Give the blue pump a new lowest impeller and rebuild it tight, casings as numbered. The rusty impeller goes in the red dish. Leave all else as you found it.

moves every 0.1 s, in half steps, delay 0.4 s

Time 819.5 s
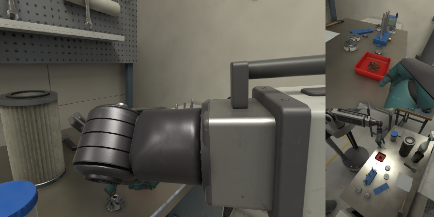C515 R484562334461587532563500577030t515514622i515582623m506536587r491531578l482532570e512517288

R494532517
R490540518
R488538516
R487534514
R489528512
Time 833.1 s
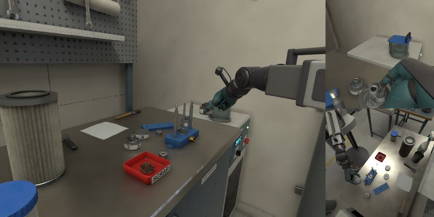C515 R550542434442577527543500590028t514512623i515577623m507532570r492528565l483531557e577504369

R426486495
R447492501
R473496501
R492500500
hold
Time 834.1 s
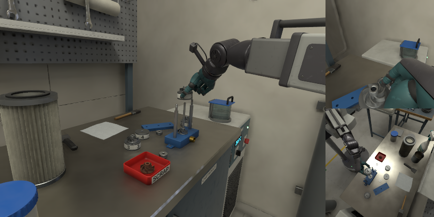C515 R526529425442577527542500591028t514512623i515577623m507532570r492528565l483531557e558495364

R504540503496500509500
R502542502497500505500
R500534502
R500526500
R500514500
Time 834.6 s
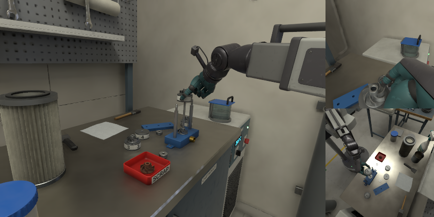C515 R526534425438574525542504591028t515512623i515577623m507532570r493529565l483531557e560499364

hold
hold
hold
hold
R500506502
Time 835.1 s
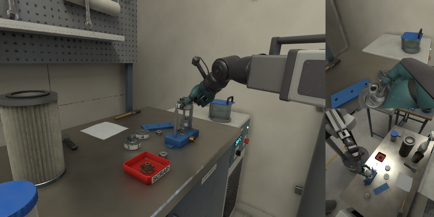C515 R527540425437574525542505591028t515512623i515577623m507532570r493529565l483531557e560504364

R500514502
R500532502
R498546502
R498556502
R500560502
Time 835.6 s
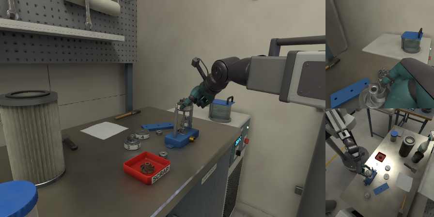C515 R527542425437574525542505591028t515512623i515577623m507532570r493529565l483531557e560505364

R500562502
R500558502
R500546502
R500532502
R500520502
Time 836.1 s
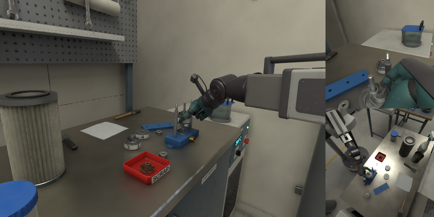C515 R526556425437574525542505591028t515512623i515577623m507532570r493529565l483531557e560517365

R498512502t502516497i502484498
Rt501505500i501495500r500500499
R500502502500498500500t500499500i500501500r500500501
Rr499500500
Ri499501500r500500499
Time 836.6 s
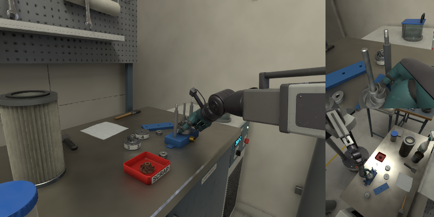C515 R526564425437574525542505591028t515512623i515577623m507532570r493529565l483531557e560524365

Rt501499500i500501500r500500499
Rt501497500i500503500
Rt500494499i500507499m500500505r500500503l500500502
Rt500494499i500508499m500501510r499501505l499500505
Rt500498499m500502511r499501505l500499507
Rt500502500m499503510l499501509
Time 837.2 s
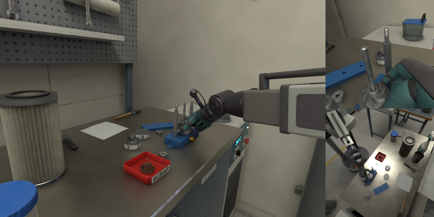C515 R526565425437574524541505591033t515509623i515580623m507532570r493529565l483531557e560524365

R500498500t500503500m499503507r500501503l500501505
R509484494m500502505r500501503l500501504
R521468488i500502500m500501503r500501503
R535460489500498500500t500501500r499501503l500501502
R546462495500494500500r499501503l500501502
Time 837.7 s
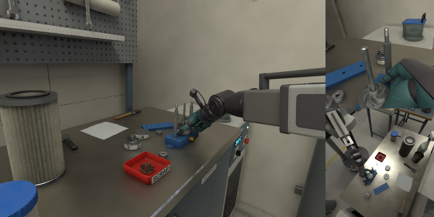C515 R527564425437574524541505591040t515506622i515587622m506535584r492530572l482531566e560524365

R562468515500486498500i500499500l500501502
R576476536500480498500i500499500r500500502l500501502
R575486561502476498500
R564490577502476498500l501500502
R544496591502476498500
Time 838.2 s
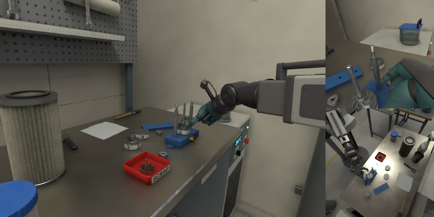C515 R537555424436574522537504593041t515507622i515589622m506536586r491532577l482532569e571516364

R527502598502476498500
R505512601503476496500
R485522599503476496500
R469532592502476498500
R461536580504476499500
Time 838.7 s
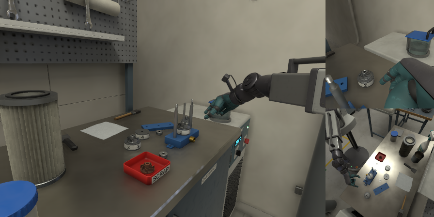C515 R552553444434575508516503599040t515507622i515588622m506536586r491531579l482532571e588515388

R463532560502482498500
R471524541502488498500
R482512519
R493504505
hold
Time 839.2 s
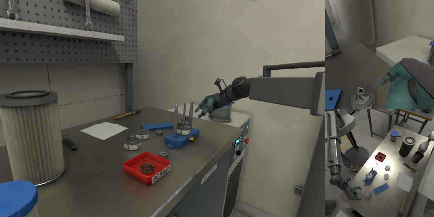C515 R546561466435576496494501600040t515507622i515588622m506536586r491531579l482532571e587521417

hold
R486514497
R474528497
R470534498
R472532498
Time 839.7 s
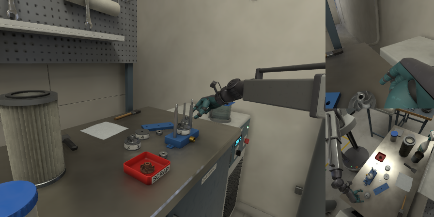C515 R544563469436576495492500600040t515507622i515588622m506536586r491531579l482532571e585523420

R476528497
R482520498i500491501
R488512500t500504500i500488501
R494506501t500507500
Rt500510500i500501500
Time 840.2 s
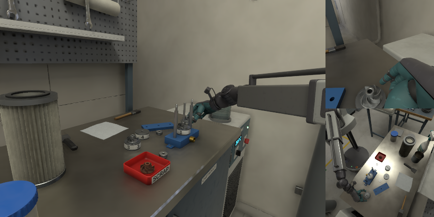C515 R537571468436576495492500600040t515507622i515588622m506536586r491531579l482532571e580530419

Rt500502500
Rt501504500i501494500m500500499r500499497l500500499
Rt501508499i502484499m500498496r500499496l501499497
Rt501514498i502480498r500499496l502499496
R498500500i501484499m500498496r500499496l502500496
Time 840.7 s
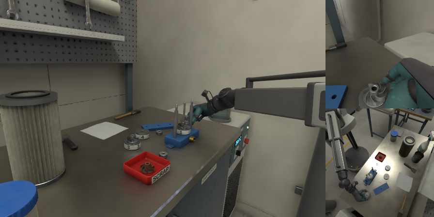C515 R536572468436576495492500600032t515512622i515582623m506536586r491531579l482532571e578531419

Rt500521496i501480497m500498496r500499496l502500496
Rm500499496r500499496l501499496
R498498500m500499496r500499496l501499496
R498488500m501499496r500499496l501499496
R496474499t501519496m501499496r500499496
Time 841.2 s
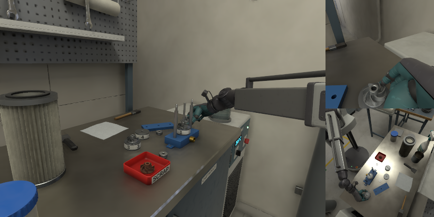C515 R536572468436576495492500600029t516512622i515577623m506534581r492530574l483531565e578531419

R489460492500504500500m500499496r500499496l500500498
R481446482500510500500m500499496r500499496
R472432470500516500500
R461418461500520500500m500500497r500500496l500501499
R456412456500520500500
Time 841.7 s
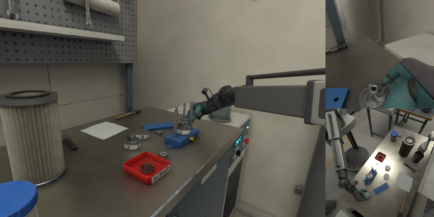C515 R534567467436576495493500600027t514513622i515578623m507532575r492528569l484530559e577527418

R456410454500522500500
R460414449500524500500m500501498r500501498l501501500
R468418438500524500500
R483430425498526500500
R498446412498526500500
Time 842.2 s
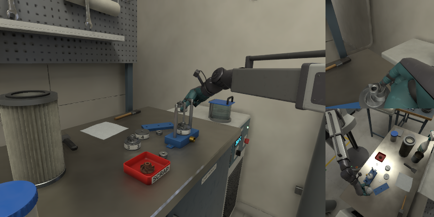C515 R525546458436577507510500599027t514513622i515578623m507532571r492528565l483531557e565509403

R512466404500526500500
R524482405500524500500
R524494423500518500500
R519500449498510500500
R509502475498504500500
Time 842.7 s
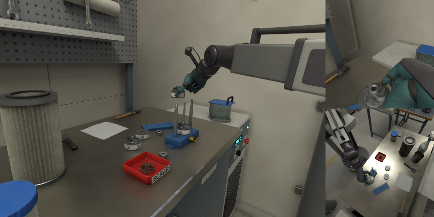C515 R522530437440577522534500594028t514513622i515578623m507533570r492529565l483531557e557495377

hold
hold
hold
R502520502
R504540503
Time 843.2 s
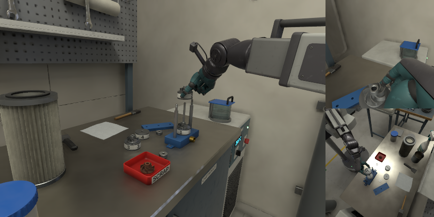C515 R526529425442577527542500591028t514513622i515578623m507533570r492529565l483531557e558494363

R502546502
R502540500
R500528500
R500516500
R500508502
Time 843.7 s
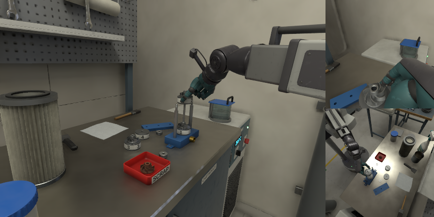C515 R526536425442577527542500591028t514513622i515578623m507533570r492529565l483531557e558500364

hold
R500500502
hold
R500502502
R500506502
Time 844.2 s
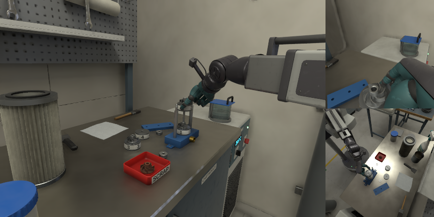C515 R527540425442577527542500591028t515512622i515577623m507533570r492529565l483531557e559504364

R500514502
R500530502
R500546502
R500556502
R500558500
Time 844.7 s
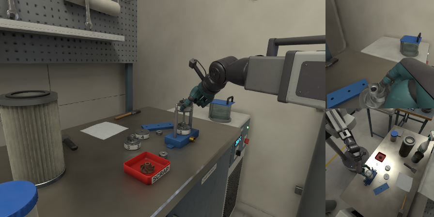C515 R527542425442577527542500591028t515512622i515577623m507533570r492529565l483531557e559505364

R500548500
R500534502
R500518502
R500510502t502515498i502485499r500500498
Rt500505500i500495500r500500499
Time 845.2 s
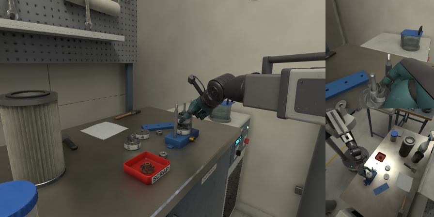C515 R527555425442577527542500591028t515512622i515578623m507533570r492529565l483531557e559516364

R500504502500498500500t499500500i500501500r500500501
Rt499499500r500500501
Rr499500500
Rt499499500i500501500r500500499
Rt499497500i500503500
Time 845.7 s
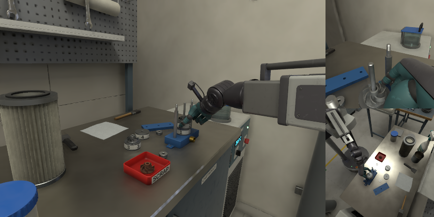C515 R527558425441576527541500591030t516511623i515579623m507533570r492529565l483531557e559518364

Rt499494499i500509499m500500505r500500503l500499503
Rm500501511r500500505l499500504
Rt500498499m500501511r499502509l499501509
Rt500502500i500501500m499503510l499501508
R502498500i501501500m499503507r499502506l500501508
R510482492
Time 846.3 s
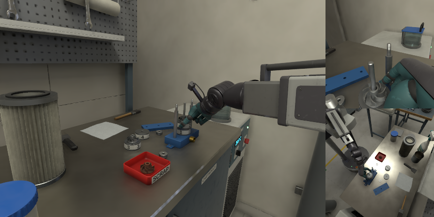C515 R527558425441577526541500591038t515506622i515585622m507532572r492529567l483531558e559519364

R520464484m500501503r500501502l500501504
R521450480r500500501
R512438482
R493422482
R475408484
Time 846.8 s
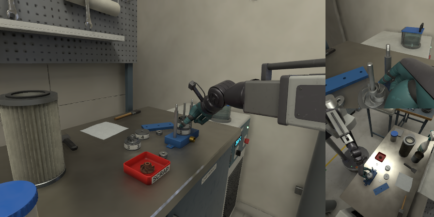C515 R528556424441576526541500591040t514507622i515588622m506536586r491531577l482532569e561515362

R462404484
R457406483
R443416478
R430430473
R417460468
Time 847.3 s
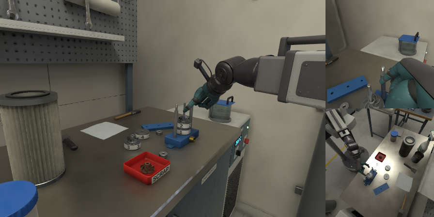C515 R527535419442577527541500591040t514507622i516588622m506536587r491531579l482532570e559498357

R409490465500502500500
R413530466
R425562470
R443582478
R458594485
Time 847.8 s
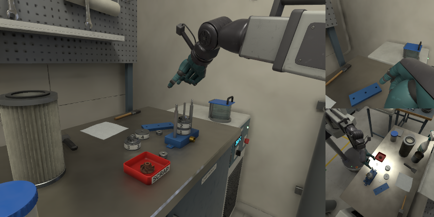C515 R510518411442577527542500591040t514507622i516588622m506536587r491531579l482532570e542485351

R468602489
R471602490
R475600491
R477596491500502500500
R483574494
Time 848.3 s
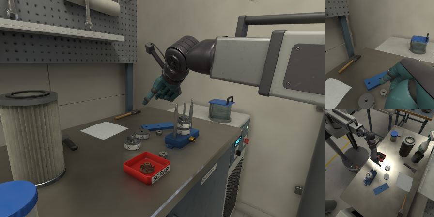C515 R493537404442577527542500591040t515507622i516588622m506536587r491531579l482532570e530503347

R489548496
R494524499
hold
hold
hold
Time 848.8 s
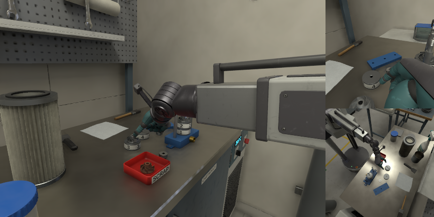C515 R487561402442576528543500590040t514507622i516588622m506536587r491531579l482532570e525521345

hold
hold
R502500502
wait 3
R489514506
R477528512
